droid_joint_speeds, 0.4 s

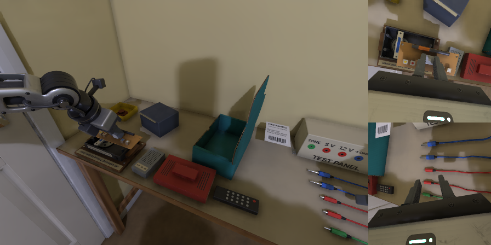R joints 27 56 -22 112 -108 73 16, 479 -246 84, 43 42 -80, 34 -90 -28, 42. L joints 36 101 -45 126 -104 54 38, 392 404 111, 47 2 -88, 4 -100 0, 19. Torso joints 337. Base. Head 26 36. Camera 118 38 446, 73 36 -59, 44 -90 0

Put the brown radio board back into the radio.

[-0.01, 0.01, 0.01, 0.00, 0.00, -0.01, 0.00, 0.62, -0.09, -0.09, -0.17, -0.54, 0.17, -0.30, -0.53, 1.00, 0.000, 0.000, 0.000, 0.000, 0.00, 0.00]
